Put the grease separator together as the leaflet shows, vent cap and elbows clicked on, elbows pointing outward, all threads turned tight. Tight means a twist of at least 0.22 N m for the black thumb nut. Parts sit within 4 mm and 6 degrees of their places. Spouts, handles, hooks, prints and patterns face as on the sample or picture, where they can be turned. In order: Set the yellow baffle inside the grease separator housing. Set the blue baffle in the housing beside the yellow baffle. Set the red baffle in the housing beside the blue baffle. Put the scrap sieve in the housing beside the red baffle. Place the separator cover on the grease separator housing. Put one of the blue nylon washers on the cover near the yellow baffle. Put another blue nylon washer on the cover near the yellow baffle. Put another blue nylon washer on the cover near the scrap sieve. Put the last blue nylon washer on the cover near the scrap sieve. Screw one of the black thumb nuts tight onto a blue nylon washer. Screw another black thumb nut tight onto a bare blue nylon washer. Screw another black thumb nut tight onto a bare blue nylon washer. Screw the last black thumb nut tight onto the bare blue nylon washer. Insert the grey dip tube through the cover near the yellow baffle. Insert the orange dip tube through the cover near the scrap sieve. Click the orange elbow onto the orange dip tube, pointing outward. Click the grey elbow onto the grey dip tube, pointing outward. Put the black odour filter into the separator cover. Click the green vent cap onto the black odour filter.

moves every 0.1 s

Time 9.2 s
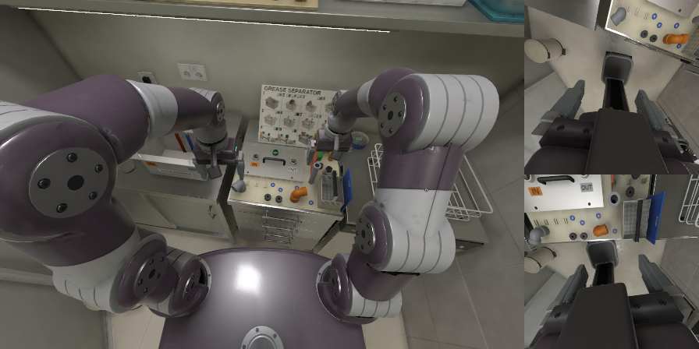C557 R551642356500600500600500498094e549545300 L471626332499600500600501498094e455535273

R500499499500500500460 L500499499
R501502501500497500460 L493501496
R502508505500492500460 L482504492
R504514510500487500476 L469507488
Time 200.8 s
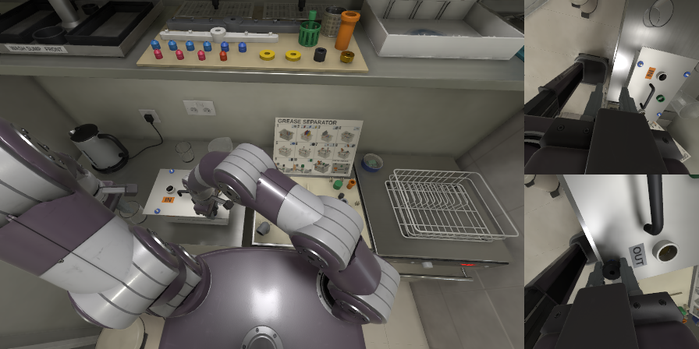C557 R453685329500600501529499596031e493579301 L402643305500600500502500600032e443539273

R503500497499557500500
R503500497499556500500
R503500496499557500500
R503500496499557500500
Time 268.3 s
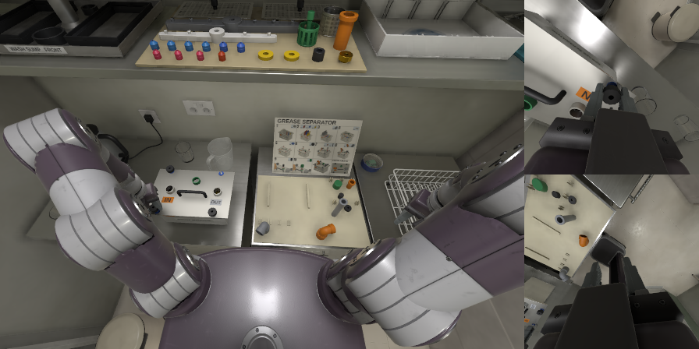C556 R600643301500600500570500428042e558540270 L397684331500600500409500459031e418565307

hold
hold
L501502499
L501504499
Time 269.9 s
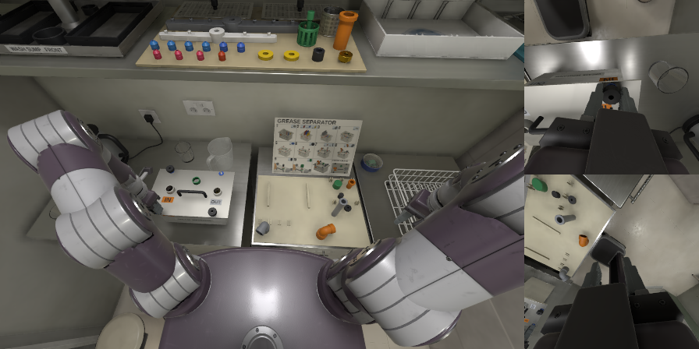C556 R600643301500600500570500428042e558540270 L397686331500600500408500539031e417566308

L500501500501558501500
L500501500501558501500
L500501500501558501500
L501501500501558501500
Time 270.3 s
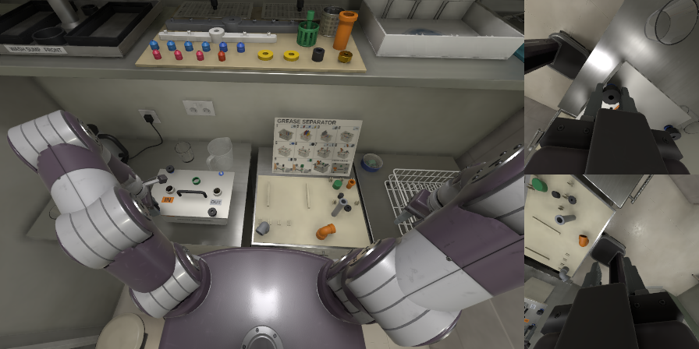C556 R600643301500600500570500428042e558540270 L397686331500600500467501594031e417566308

L501501500501558501500
L501501500501558501500
L501501500501559501500
L501501500501558501500
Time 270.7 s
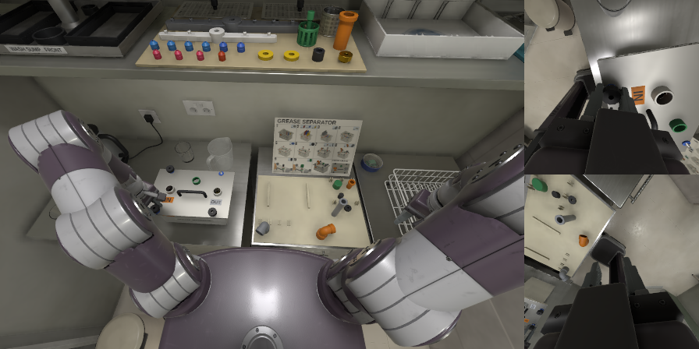C556 R600643301500600500570500428042e558540270 L397686331500600500548500588031e417566308

L501501500501557500500
L501501500500558500500
L501501500500558501500
L501501500500558500500
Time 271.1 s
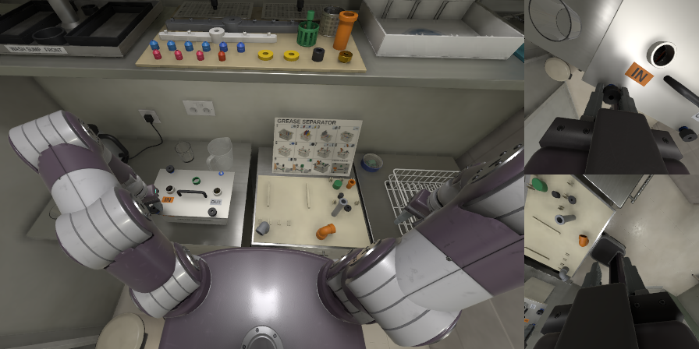C556 R600643301500600500570500428042e558540270 L397686331500600500597500524031e418566308

L501501500500557501500
L501501499500558501500
L501501499500558501500
L501501499500558501500
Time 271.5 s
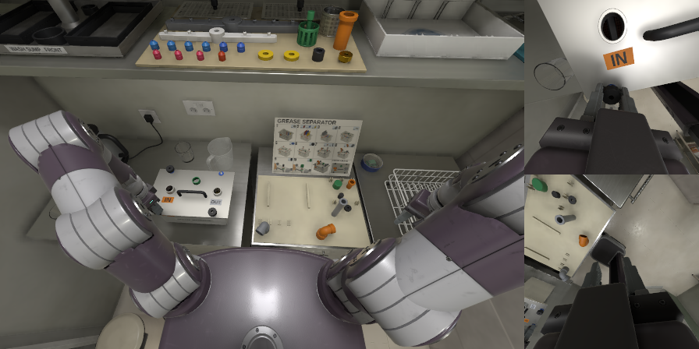C556 R600643301500600500570500428042e558540270 L397686331500600500583500444031e418566308

L501501499500558501500
L500501499500558501500
L500501499501557501500
L500501500501557501500
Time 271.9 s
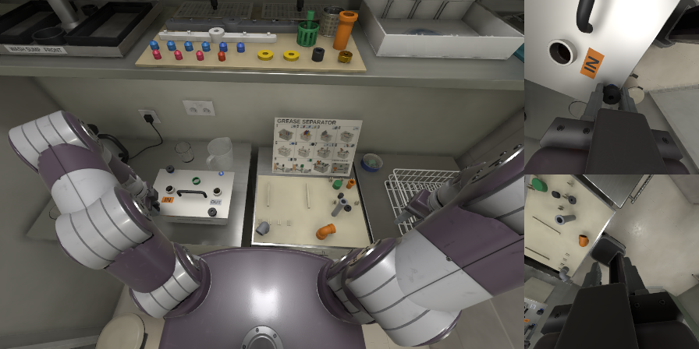C556 R600643301500600500570500428042e558540270 L397686331500600500525500403031e417566308

L500501500501558501500
L500501500501558501500
L500501500501554501500
L500501500501535501500
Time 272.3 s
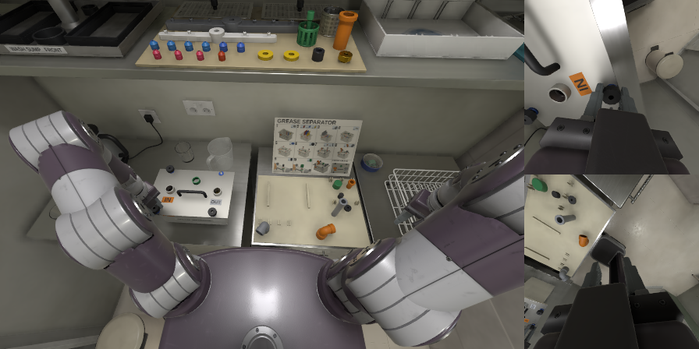C556 R600643301500600500570500428042e558540270 L397686331500600500441500419031e417567308

hold
hold
hold
L500501500501500500510
hold
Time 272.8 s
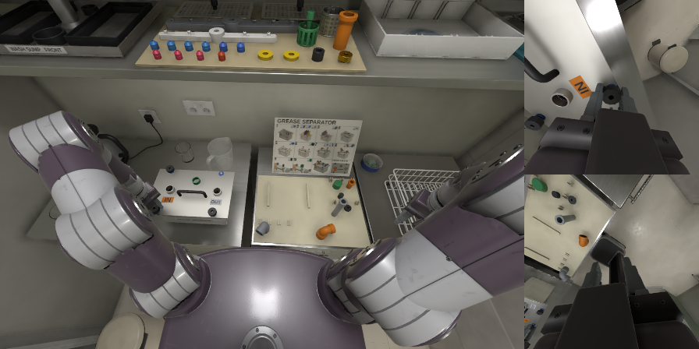C556 R600643301500600500570500428042e558540270 L397686331500600500438500422041e417567308

hold
hold
L501499499500488500500
L501499499500466500500
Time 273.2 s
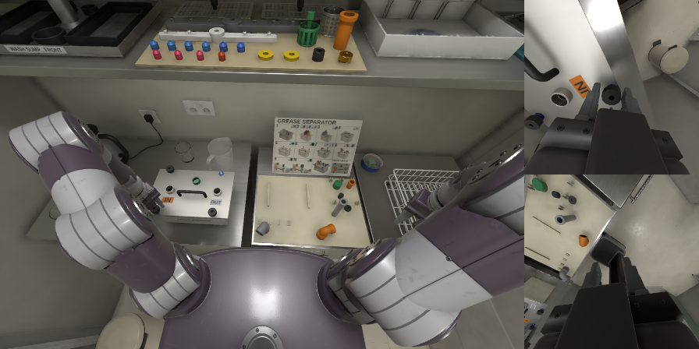C556 R600643301500600500570500428042e558540270 L397687331500600500442500418041e417567307

L501500499500450500500
L500500500500445500500
L500499500500443500500
L500499500500443499500
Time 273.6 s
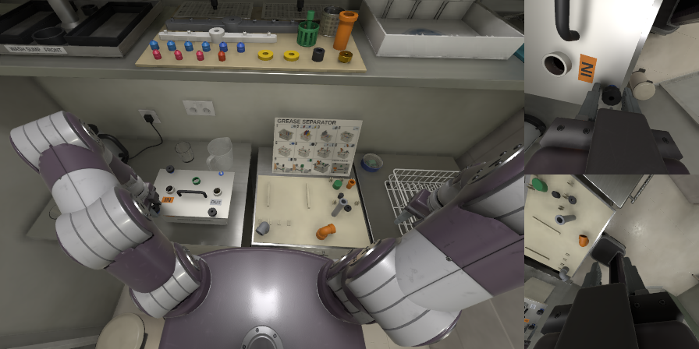C556 R600643301500600500570500428042e558540270 L397687331500600500515500401041e418567308

L501499499500443499500
L500500499500443500500
L500499499500443500500
L500499500500443500500
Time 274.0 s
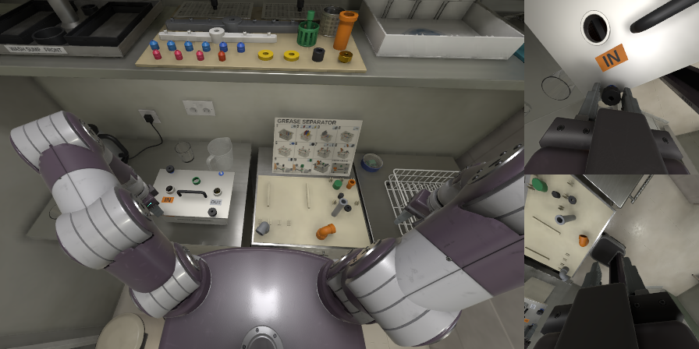C556 R600643301500600500570500428042e558540270 L397687331500600500583500444041e418567308

L500499500500443500500
L500500499501444499500
L500500499501444499500
L500499499500443500500
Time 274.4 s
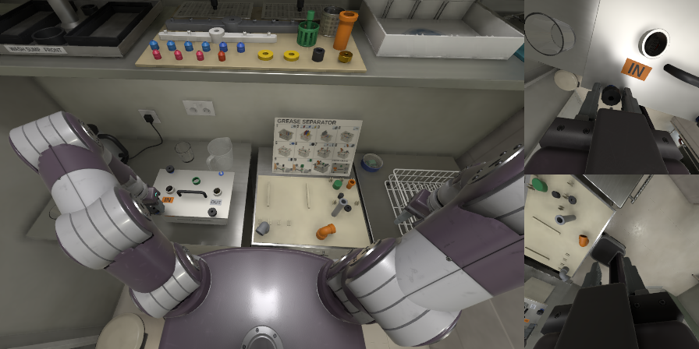C556 R600643301500600500570500428042e558540270 L397687331500600500599500512041e417567308

L500499499500444500500
L501499499500443499500
L501499499500443499500
L500499500500444500500
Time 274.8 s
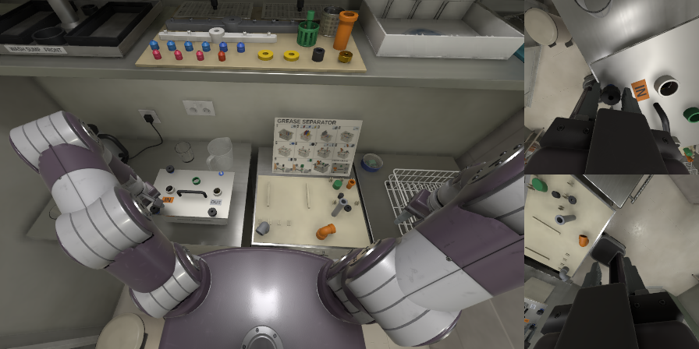C556 R600643301500600500570500428042e558540270 L397687331500600500559500581041e417567308

L500499500501443500500
L500499499501443500500
L500500498500443500500
L500500499500444499500
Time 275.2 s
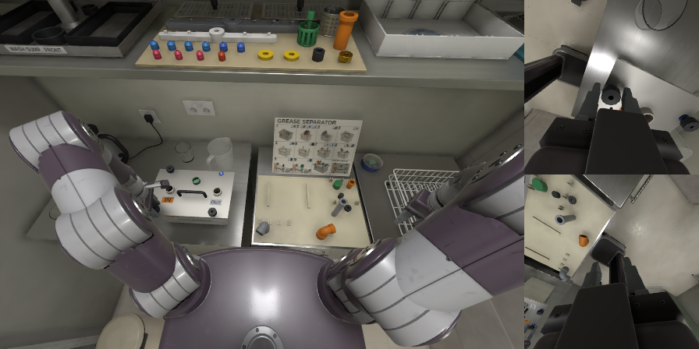C556 R600643301500600500570500428042e558540270 L397687331500600500470500595041e417567308

L501499500501444499500
L501499499501443500500
L501499499500443500500
L500499499500443500500
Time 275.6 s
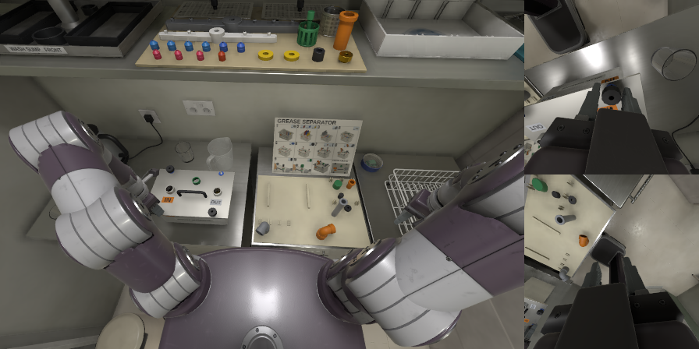C556 R600643301500600500570500428042e558540270 L397687331500600500410500543041e417567308

L500499499500444500500
L501500499500444500500
L501500500500456499500
L500499500500477500500
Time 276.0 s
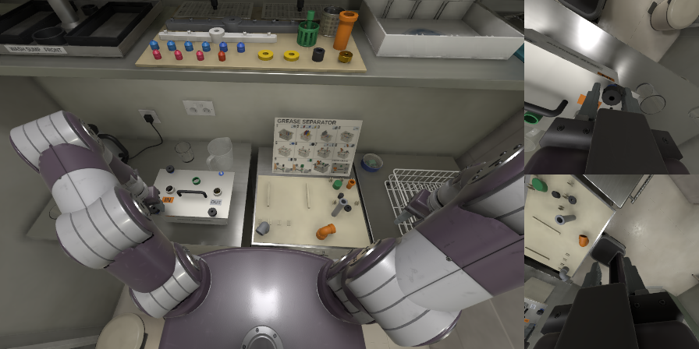C556 R600643301500600500570500428042e558540270 L397687331500600500403500475041e417567308

hold
hold
hold
L501500499501500500460
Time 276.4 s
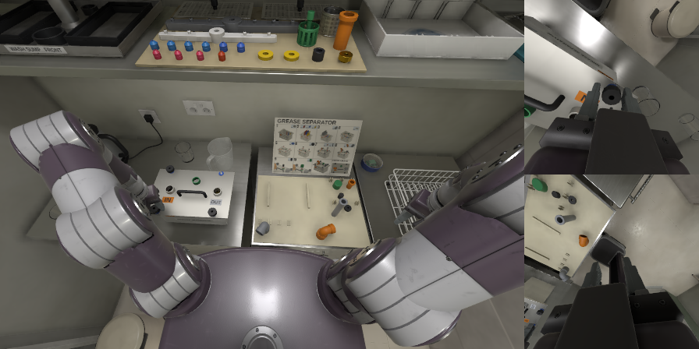C556 R600643301500600500570500428042e558540270 L397687331500600500407500464041e418567308

hold
hold
hold
L501499499500513500500
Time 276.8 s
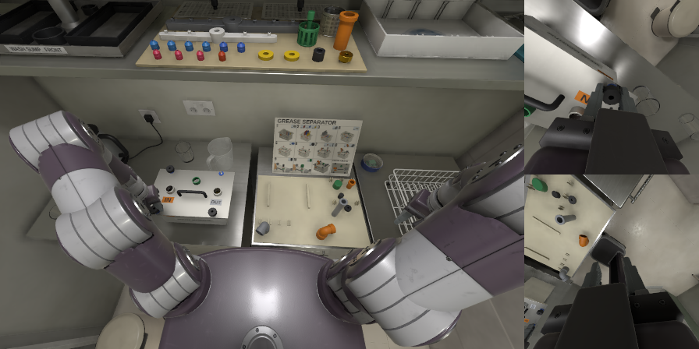C556 R601643301500600500570500428042e558540270 L397687331499600500407500464031e418567308

L501500499500535500500
L501500499500550500500
L500500499500556500500
L500500499500557501500
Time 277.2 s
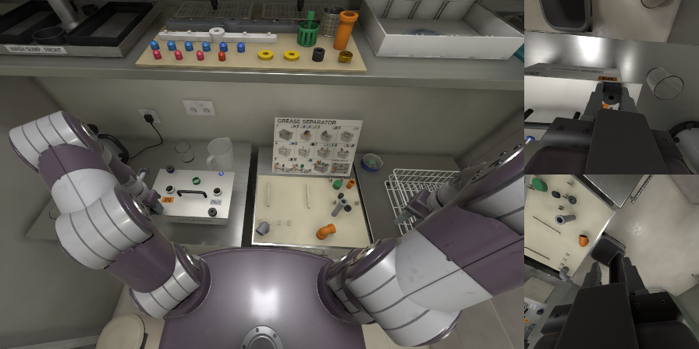C556 R600643301500600500570500428042e558540270 L397687331500600501403500526031e417567308

L500500499500557501500
L500500499500557501500
L500500499500557501500
L500500499500557501500
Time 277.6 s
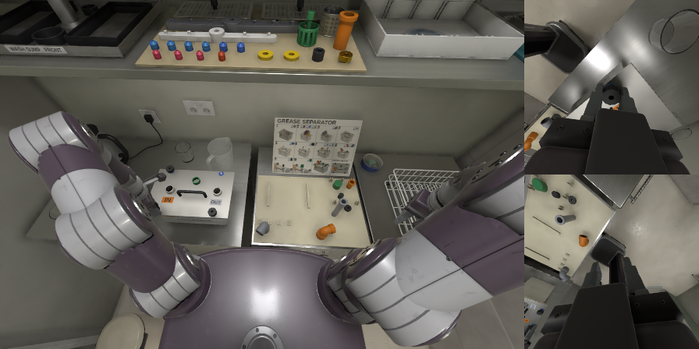C556 R600643301500600500570500428042e558540270 L397687331501600500453500588031e417567308

L500500499500557501500
L499500500500557501500
L499500500501557501500
L499500500501557502500
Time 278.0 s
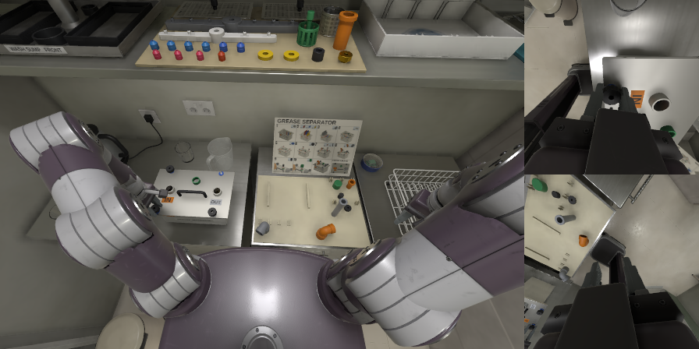C556 R600643301500600500570500428042e558540270 L397687331501600500524500597031e417567308

L500500500501557502500
L500500500501557501500
L500500500500557501500
L500500501500558501500
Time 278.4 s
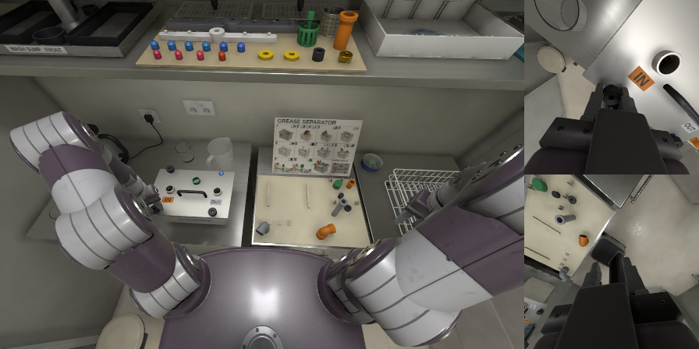C556 R600643301500600500570500428042e558540270 L397687331500600500587500549031e417567308

L500500501500557501500
L500500501500557501500
L500500501501557501500
L501500501501557501500
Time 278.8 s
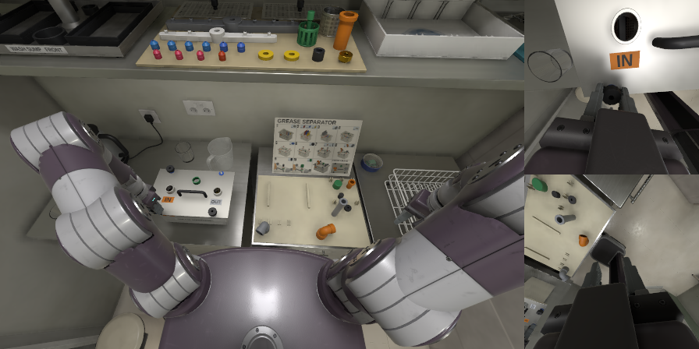C556 R600643301500600500570500428042e558540270 L397687331501600500591499458031e417567308

L501500500501556501500
L501500500501557501500
L501500500501557501500
L501500500501557501500
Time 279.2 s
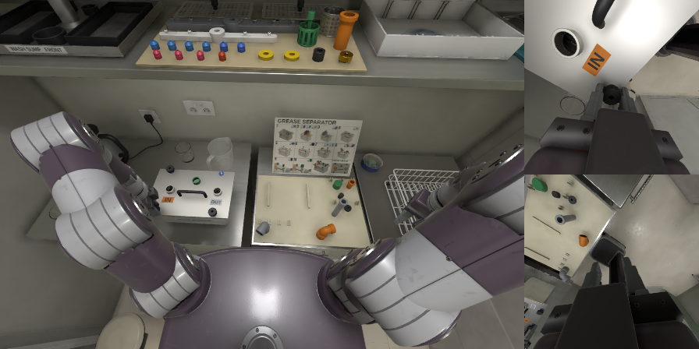C556 R601643301500600500570500428042e558540270 L397687331501600499532499405031e418567308

L501500500501557501500
L501500500501557501500
L501500500501557501500
L501500500501544500500
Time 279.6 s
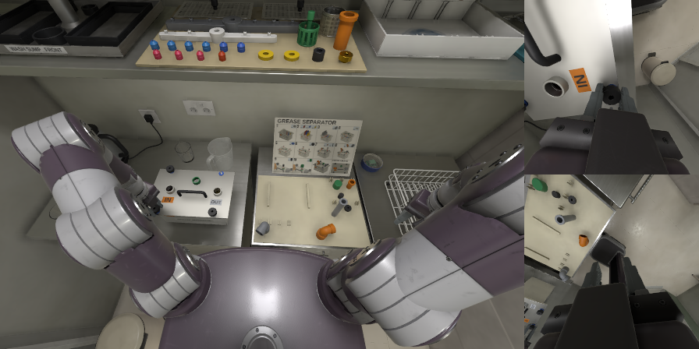C556 R601643301500600500570500428042e558540270 L397687331500600499460499408031e418567308

L501500499501522500500
hold
hold
L501500499501500500500
hold
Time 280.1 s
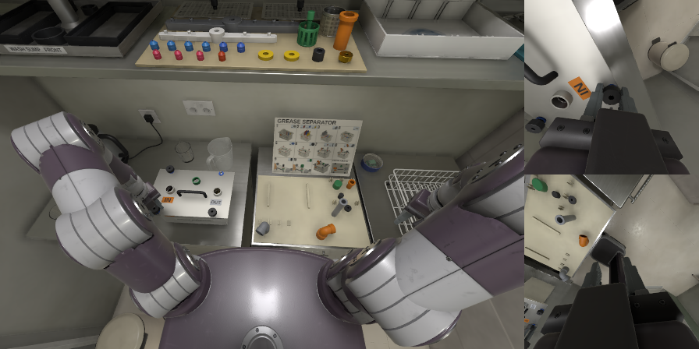C556 R600643301500600500570500428042e558540270 L397687331500600499435499424031e418567308

hold
L501500499501500500510
hold
hold
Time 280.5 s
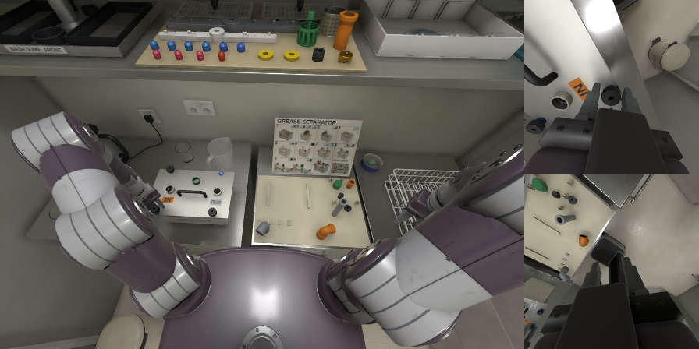C556 R600643301500600500570500428042e558540270 L397687331500600500435500424041e417567308

hold
L500499500501487500500
L500499500500465500500
L501499500500450500500
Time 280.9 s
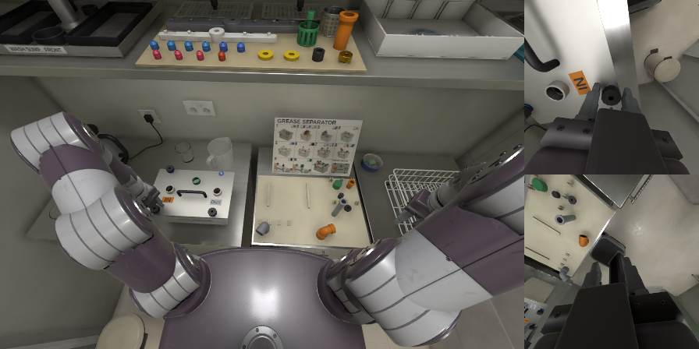C556 R600643301500600500570500428042e558540270 L397687331500600500453500412041e417567308

L501499500500444500500
L500499500501443500500
L500499500501443500500
L500499499500444499500
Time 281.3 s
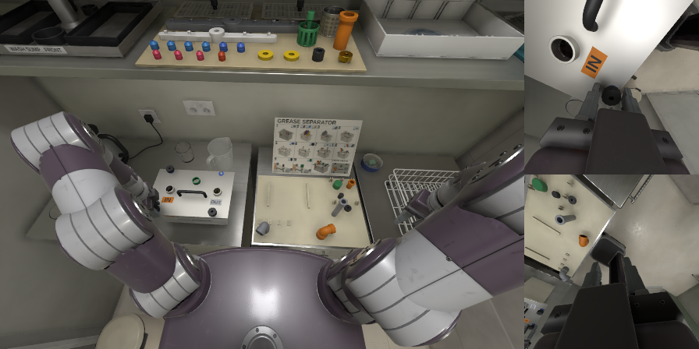C556 R600643301500600500570500428042e558540270 L397687331499600501542501409041e418567308

L500499499500443499500
L500500500500443500500
L501500500500443500500
L500499500500444499500
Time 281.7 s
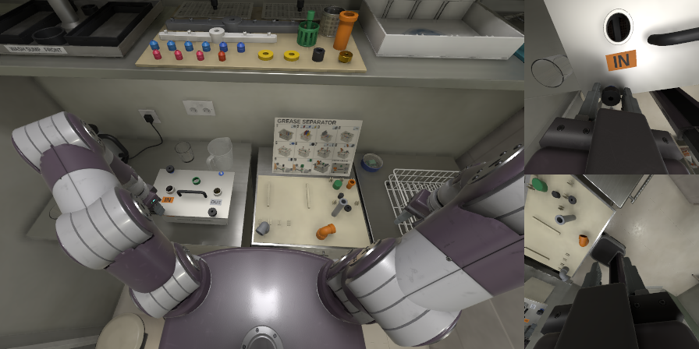C556 R600643301500600500570500428042e558540270 L397687331500600500595500469041e418567308

L500499499500444499500
L500499499500444500500
L500499499500443500500
L500499499501443500500
